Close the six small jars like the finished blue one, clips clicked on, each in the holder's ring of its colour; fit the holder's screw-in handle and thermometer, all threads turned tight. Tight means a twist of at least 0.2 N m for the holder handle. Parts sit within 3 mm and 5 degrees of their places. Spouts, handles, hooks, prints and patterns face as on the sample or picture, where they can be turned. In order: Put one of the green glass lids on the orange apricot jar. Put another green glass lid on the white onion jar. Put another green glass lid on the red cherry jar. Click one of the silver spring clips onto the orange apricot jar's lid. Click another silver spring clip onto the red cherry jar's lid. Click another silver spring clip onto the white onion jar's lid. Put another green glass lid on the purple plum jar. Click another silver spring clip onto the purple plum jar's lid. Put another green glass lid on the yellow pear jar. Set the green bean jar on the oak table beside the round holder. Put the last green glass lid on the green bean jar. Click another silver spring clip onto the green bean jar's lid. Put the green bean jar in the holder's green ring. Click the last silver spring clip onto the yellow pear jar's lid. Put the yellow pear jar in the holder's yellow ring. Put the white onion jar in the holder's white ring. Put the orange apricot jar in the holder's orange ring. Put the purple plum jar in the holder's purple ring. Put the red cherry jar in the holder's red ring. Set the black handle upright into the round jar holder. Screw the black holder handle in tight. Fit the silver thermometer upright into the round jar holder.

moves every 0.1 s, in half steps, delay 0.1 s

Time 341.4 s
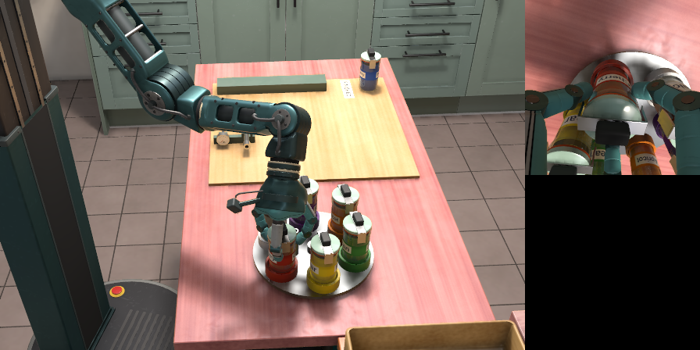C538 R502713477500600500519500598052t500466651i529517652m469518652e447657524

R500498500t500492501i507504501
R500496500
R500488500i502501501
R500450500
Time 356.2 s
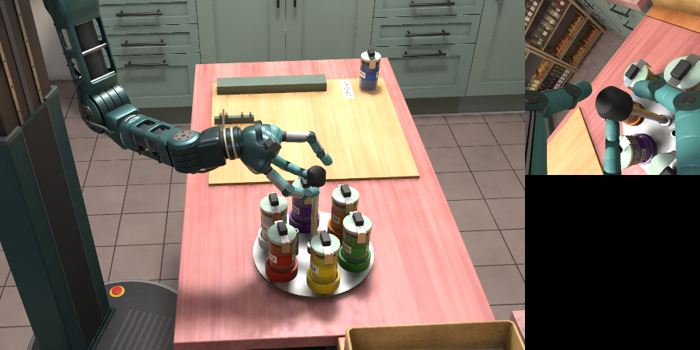C538 R518683491585551492448582477053t500465652i531518653m470517652e412673537

R503498499456476543500
R503498499458474544500
R503498499462472545500
R503498499464470546500
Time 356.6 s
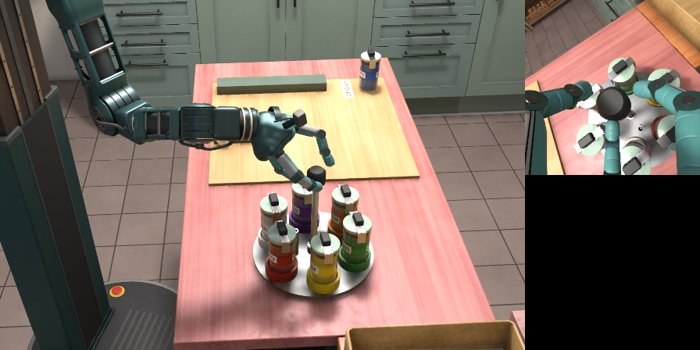C538 R518683491568572485434551444053t500465652i531518653m470517652e420670531

R502498501466468547500
R503498502469468546500
R503498502473468542500
R503498502480470539500
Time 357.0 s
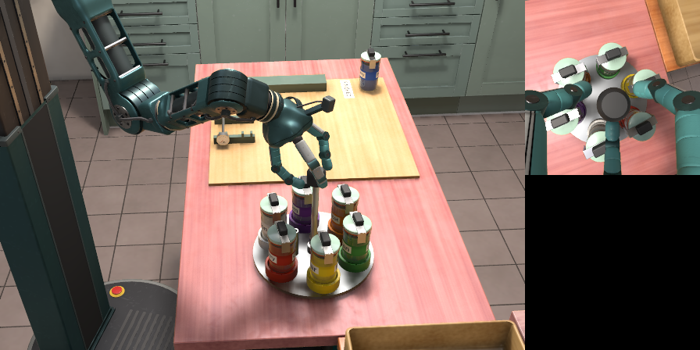C538 R518683491545586477440510421053t500465652i531518653m470517652e433664524

R502498501484476533500
R502498501489482526500
R501500503493486519500
R501498503494490513500
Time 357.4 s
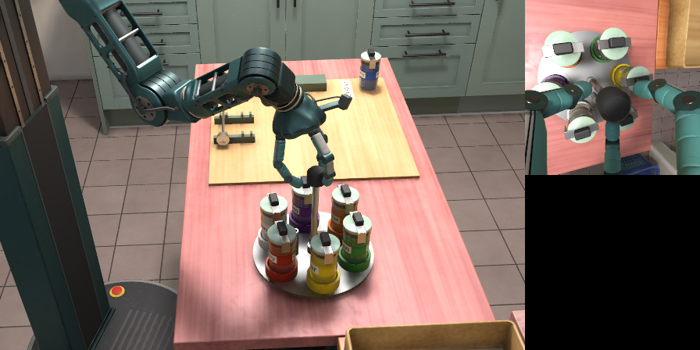C538 R518683491528592472456486411053t500465652i531518653m470517652e444658521

R500498500499494506500
hold
R500500500500500500500
hold
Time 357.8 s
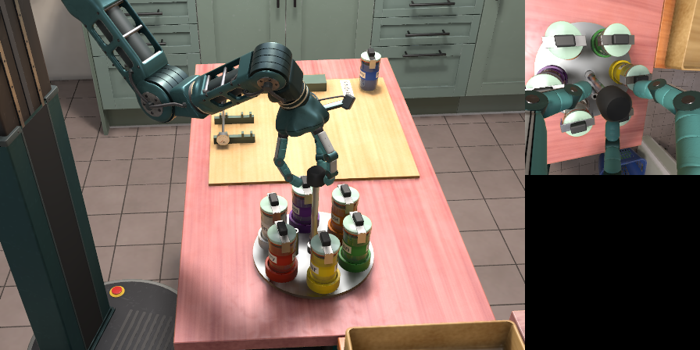C538 R518682491523593471462482409053t500465652i531518653m470517652e447656521

R499502502
R495512511
R488520519
R478514510
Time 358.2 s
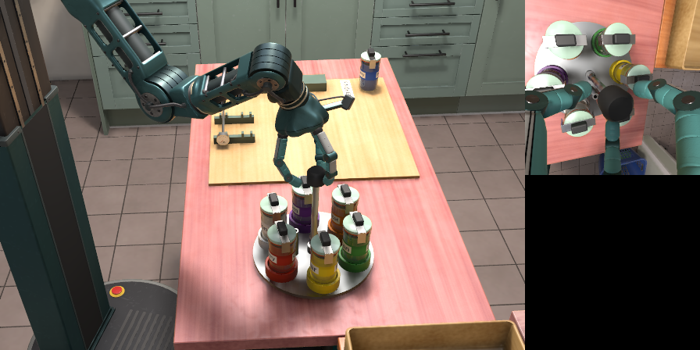C538 R518683492523593471461482410053t500465652i531518653m470517652e446656522

R466504498
R461502499i495497499
R459500512
R464500527i492496498
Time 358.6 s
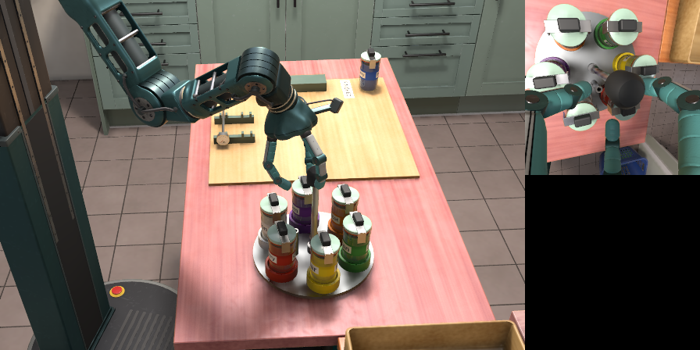C538 R512685492524593471461481410057t500465652i536521654m470517652e441660523

R473500542i492495498
R493500552i493496498
R516500550
R536500532i501501500
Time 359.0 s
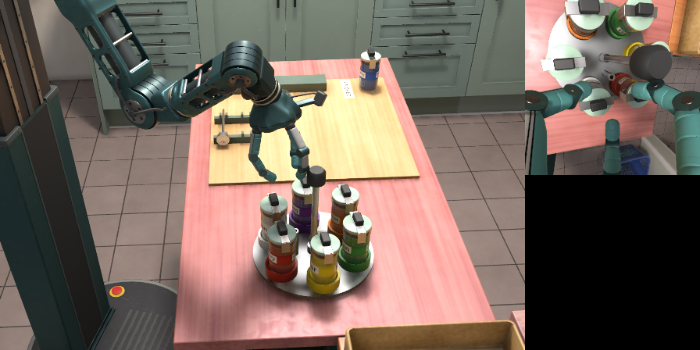C538 R506685500524593471461482410051t500465652i528516652m470517652e437664528

R549500509i503502501
R546500486i504502501
R535500470
R519500462
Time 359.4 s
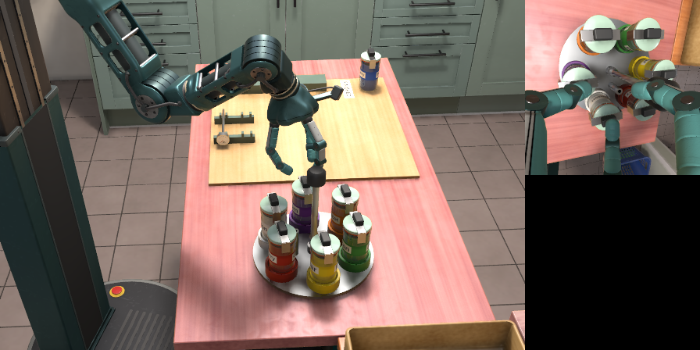C538 R515685504523593471462481410052t500465652i528516652m470517652e443661528

R507500459i503502501
R494500461i503502501
R481500462
R469500474
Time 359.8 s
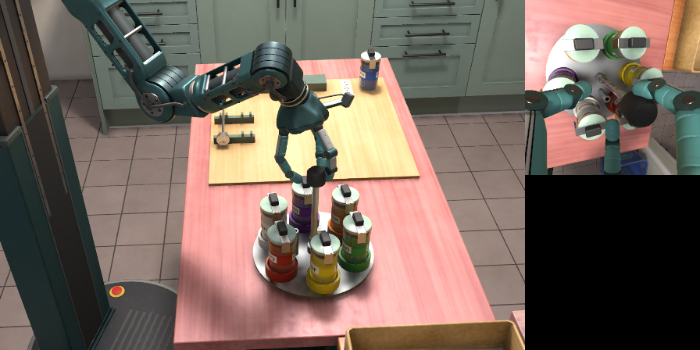C538 R518685496524593471462481409054t500465652i531518653m470517652e445658524

R464500487
R463500503i497498499
R464500515i495497499
R468500529
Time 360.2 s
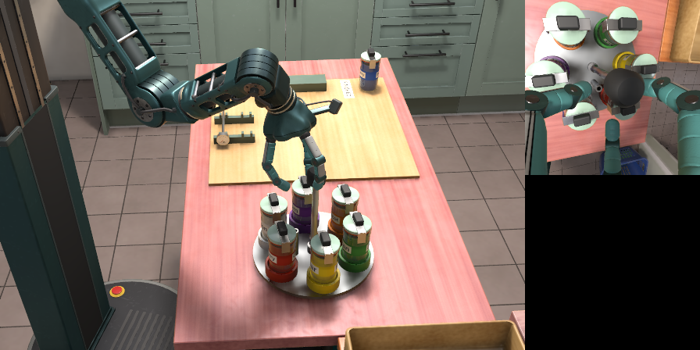C538 R512686492524593471461482410057t500465652i535520653m470517652e441660523

R475500541i493496499
R494500551i494496499
R516500550
R537500535i499500500
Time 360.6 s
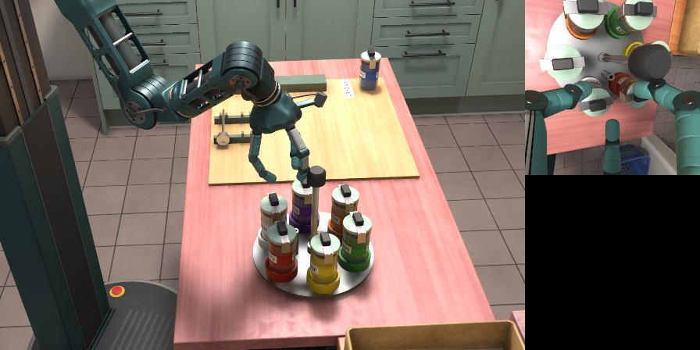C538 R506686500524593471461482410053t500465652i529517652m470517652e437664528

R548500514i502501500
R545500488
R535500470
R520500461
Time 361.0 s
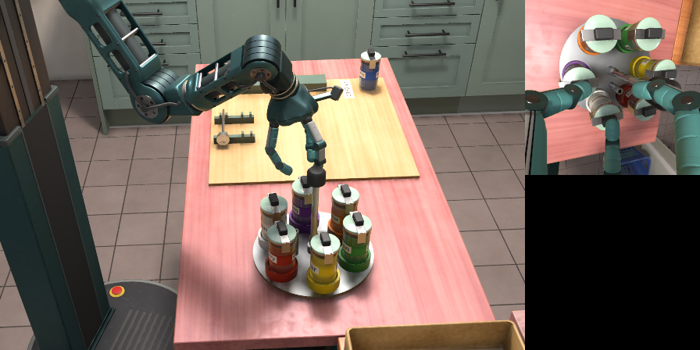C538 R515686504523593471462481410052t500465652i529517652m470517652e442661528

R508500458i503502501
R496500462i503502501
R483500463
R469500474
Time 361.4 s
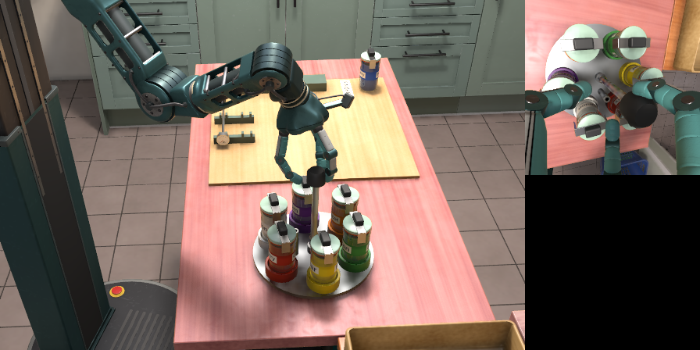C538 R519686496524593471462481409054t500465652i531518653m470517652e445658524

R461500487
R463500503i497498499
R464500515i496498499
R468500529i495497499
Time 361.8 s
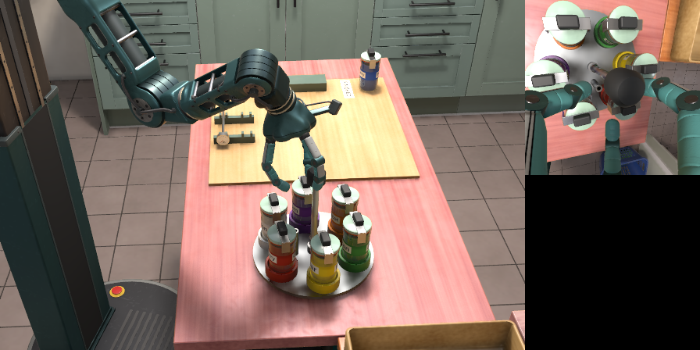C538 R511686492524593471461482410057t500465652i535520653m470517652e441660523

R475500541i494496498
R495500549i494497499
R516500550
R537500535i499500500
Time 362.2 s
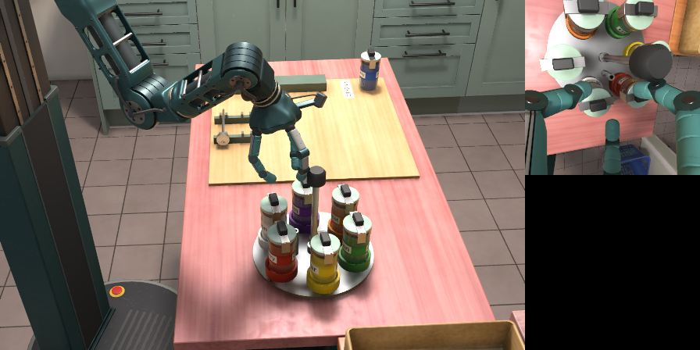C538 R506686500524593471461482410053t500465652i529517652m470517652e437664528

R548500514i502501500
R545500488
R535500470
R520498461i502501501
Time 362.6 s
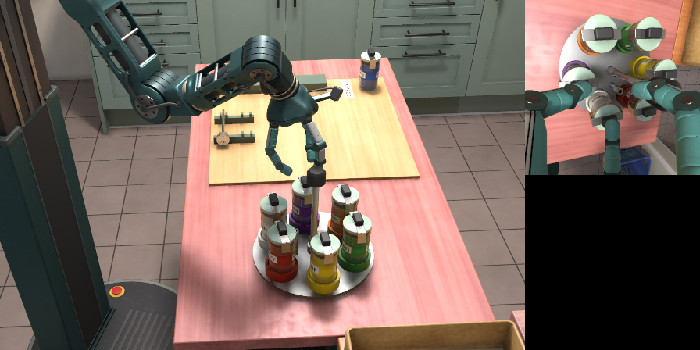C538 R515686504523593471462481410052t500465652i529517652m470517652e442661529

R507500459i503502501
R495500459
R481500459i503502501
R468500473
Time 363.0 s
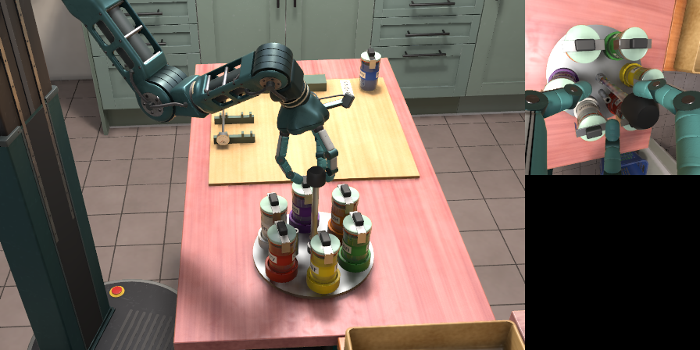C538 R519686496524593471462481409055t500465652i532518653m470517652e445658524

R461500487i498499500
R461500502i497498499
R468500510i495497499
R478500501
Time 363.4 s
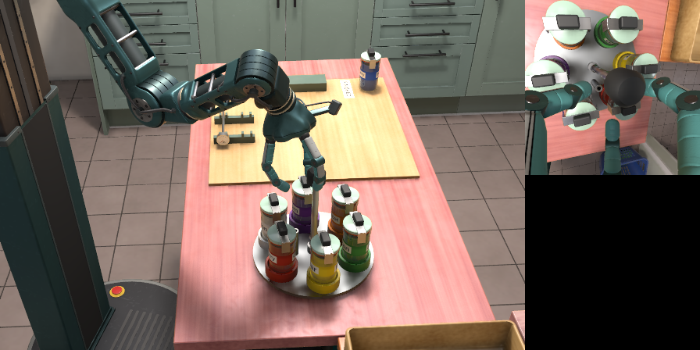C538 R511686492524593471461482410057t500465652i535520654m470517652e441660523

R495498485i494497498
R534490483i497498499
R568484493i499500500
R554488501i501501500
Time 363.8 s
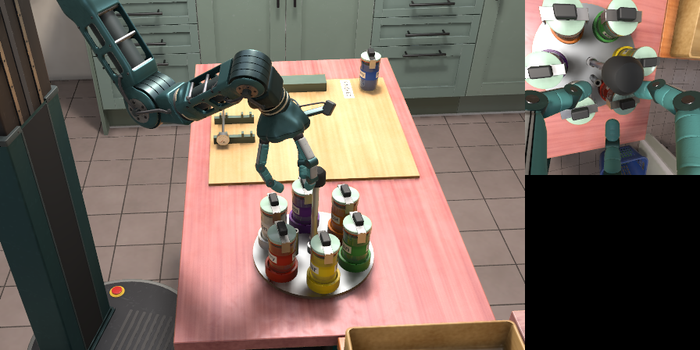C538 R511685491524593471461482410053t500465652i529517652m470517652e442659522

R521494504
hold
hold
hold
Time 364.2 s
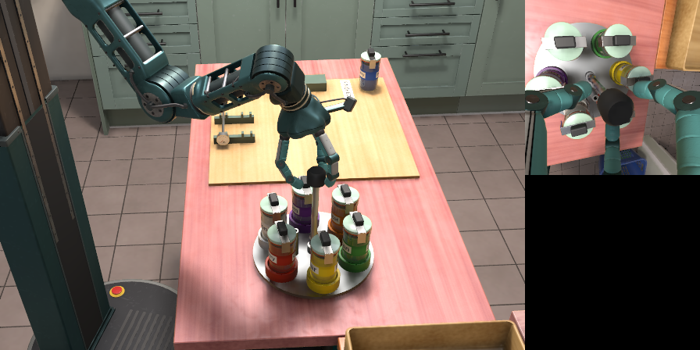C538 R519684491523593471461481410053t500465652i530517652m470517652e447656521

hold
R501502498
R501502498
hold
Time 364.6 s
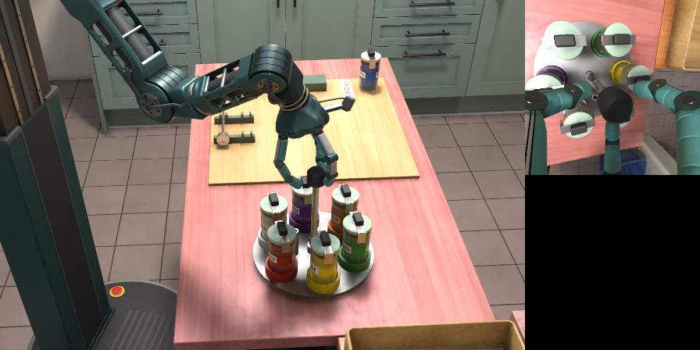C538 R518684491524593471461482410053t500465652i530518652m470517652e447656521

R498500499
hold
hold
R514508527
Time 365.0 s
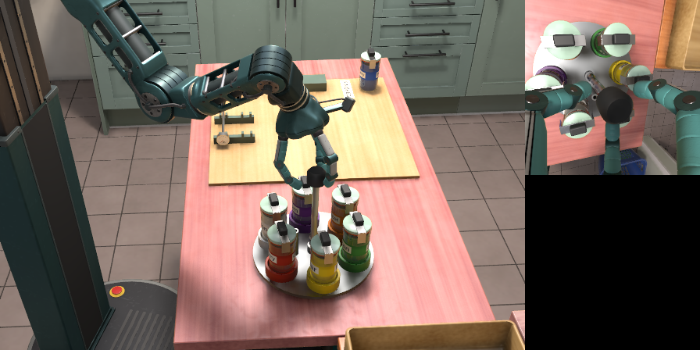C538 R518684491524593471461481410053t500465652i530518652m470517652e447656521

R520514550
R504510543
R484502518
R482500498
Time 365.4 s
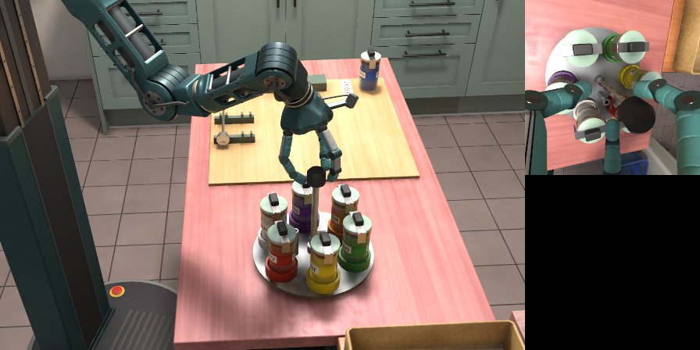C538 R520686498523593471461481410053t500465652i530518652m470517652e446657525

R489500484i499500500
R488500471
R480500468i497498500
R470500476
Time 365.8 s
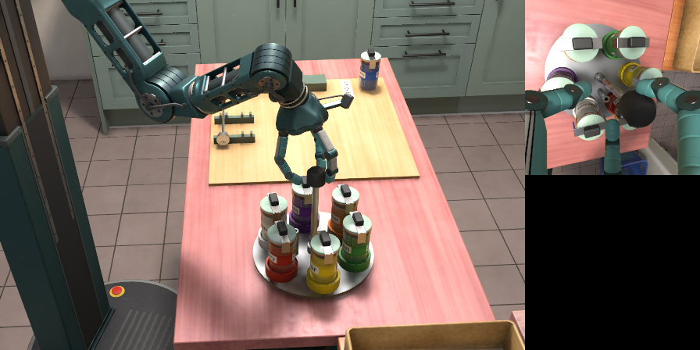C538 R518686496524593471462481409056t500465652i534519653m470517652e445658524

R465500488i494497499
R466498502i493496499
R465500514i492496498
R469500528i492495498
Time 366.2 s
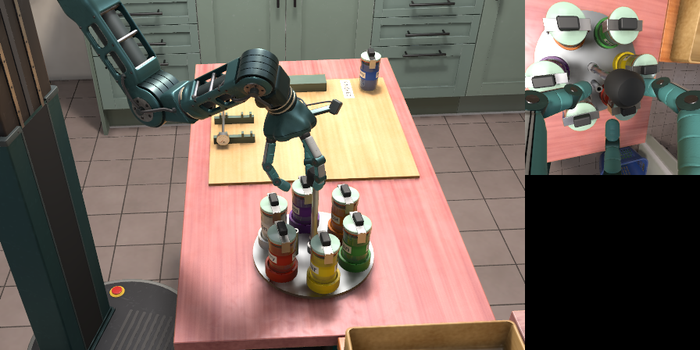C538 R512686492524593471461482410056t500465652i534520654m470517652e441660523

R476500539i491495497
R494500548i493496498
R514500549i497498499
R534502533i502501501
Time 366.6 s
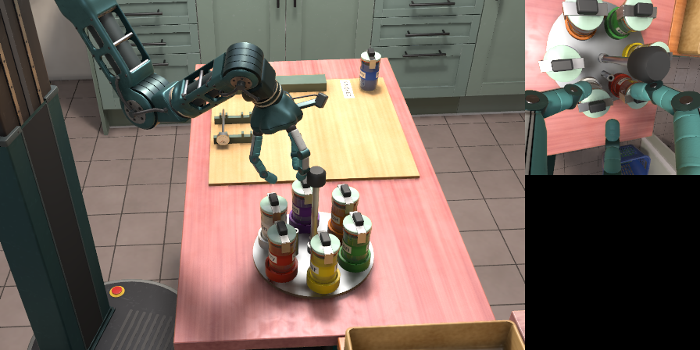C538 R507686499524593471461482410050t500465652i526515651m470517652e437663527

R547500511i504502501
R543500487i504503501
R532500471i504503501
R517500461i506503501
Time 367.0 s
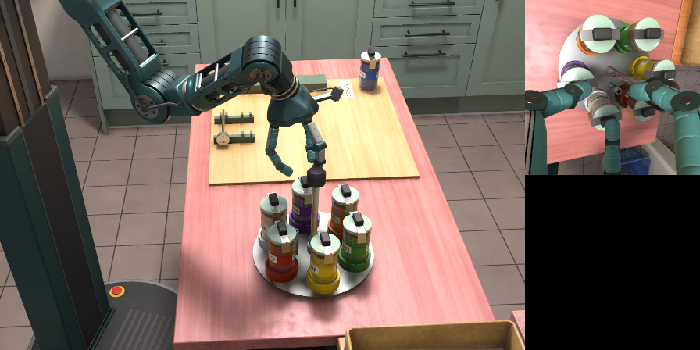C538 R515686503523593471462481410050t500465652i526515651m470517652e442661528

R507500459i507504502
R493500458
R481500462i505503501
R471500475
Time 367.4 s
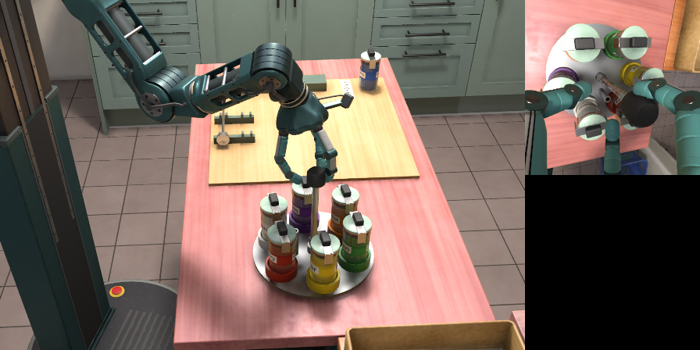C538 R518686496523593471462481409055t500465652i532519653m470517652e445658524

R465500488i499499500
R466498502i497498499
R468500513i495497499
R470500526i494497499
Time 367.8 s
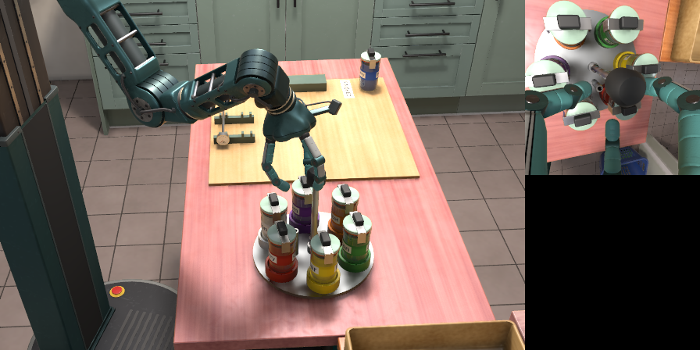C538 R512686492524593471461482410058t500465652i536521654m470517652e441660523

R475500536i492495499
R493500550i491495498
R515500552i493496498
R538502538
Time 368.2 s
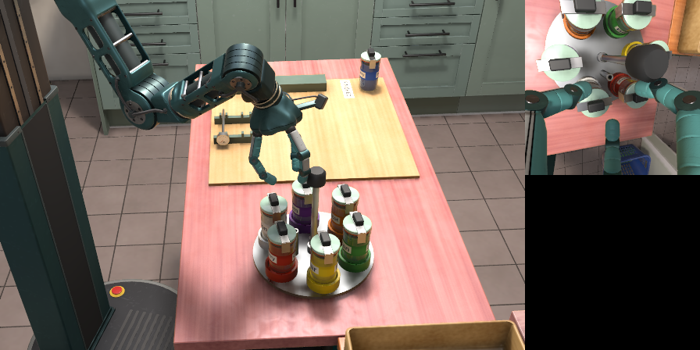C538 R506686499523593471461482410053t500465652i530517652m470517652e437664527

R550502515i501500500
R545500488i502501501
R534500469i503502501
R517500461i504502501
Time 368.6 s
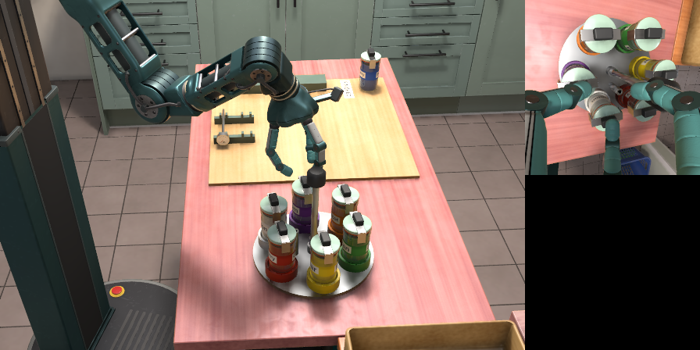C538 R515686503523593471462481410051t500465652i527516651m470517652e442661528

R504500460i505503501
R494500461i505503501
R481498462i504502501
R470498472
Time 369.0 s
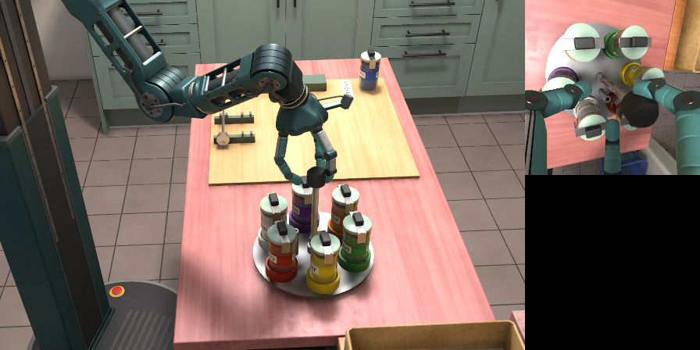C538 R518686496523593471462481409054t500465652i532518653m470517652e445658524

R464500487
R465500504i497498500
R469500511
R479500499i495497499
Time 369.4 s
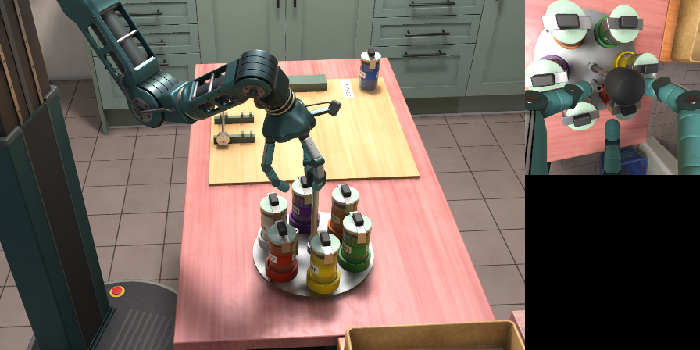C538 R511686492524593471461482410057t500465652i535520654m470517652e441660523

R493498484i494496498
R534490483
R566484492i499500500
R555486499
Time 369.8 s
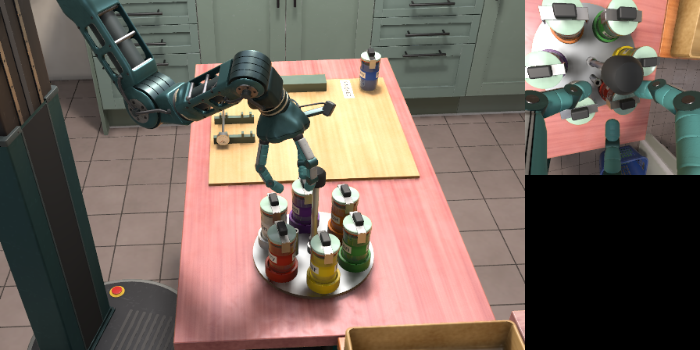C538 R511685491524593471461482410053t500465652i530517652m470517652e442659522

hold
hold
hold
hold
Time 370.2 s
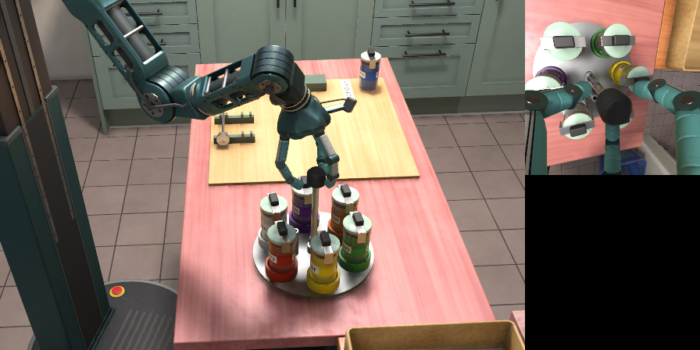C538 R519684491523593471461481410053t500465652i530517653m470517652e447656521

hold
R494510510
R484516518
R476512511
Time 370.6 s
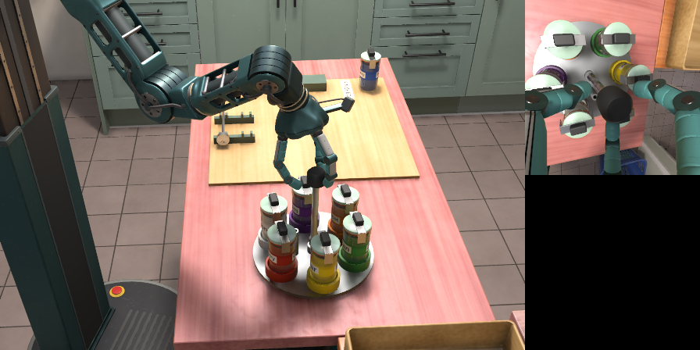C538 R518684491523593471461482410053t500465652i530517653m470517652e446657522

R468504501
R465500504
R464500513i494496498
R467500526i492495498
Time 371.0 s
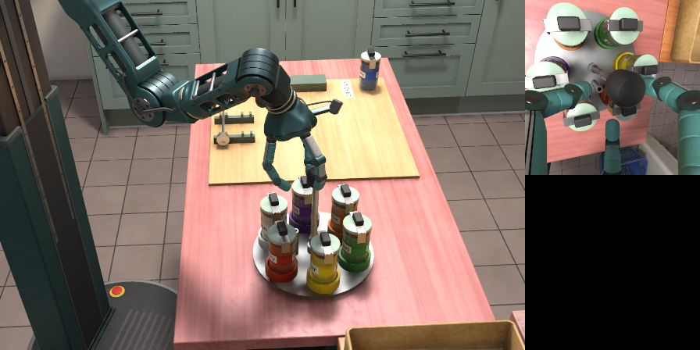C538 R512686492524593471461481410058t500465652i536521654m470517652e441660523

R473500540i491495497
R494498551i493496498
R516500550
R535502531i501501501
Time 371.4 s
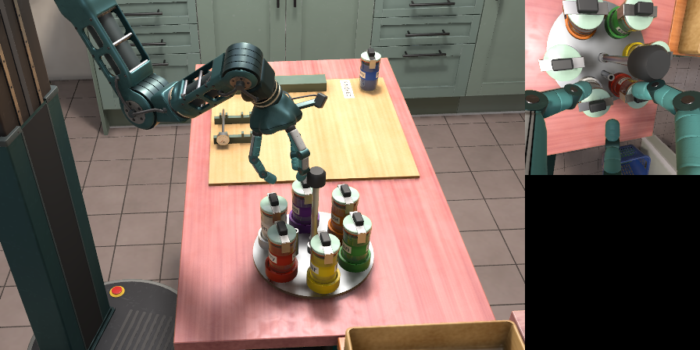C538 R507686500524593471461482410051t500465652i528516651m470517652e437664528

R546502510i503502501
R543500487
R532498471i504502501
R520500461
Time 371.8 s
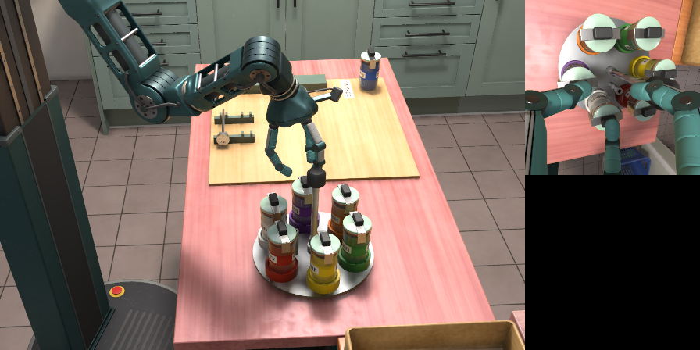C538 R515686503523593471462481410050t500465652i527515651m470517652e442661528

R508500458i506504502
R495500459i506504502
R481500462i505503501
R470500472
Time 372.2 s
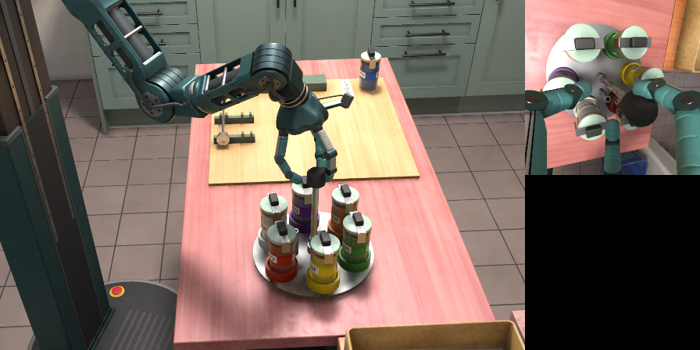C538 R518686496524593471462481409054t500465652i532518653m470517652e445658524

R465500488
R466498502i497498499
R467500515i496498499
R471500527i495497499
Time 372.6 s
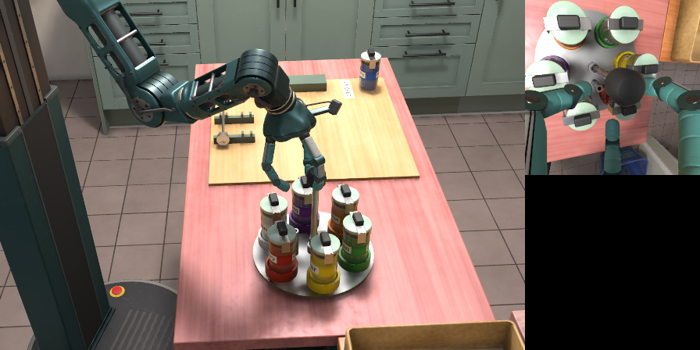C538 R512686492524593471461482410058t500465652i536521653m470517652e441660523

R477500537i493496499
R494500548i492495498
R514500553i493496498
R537500539i496498499
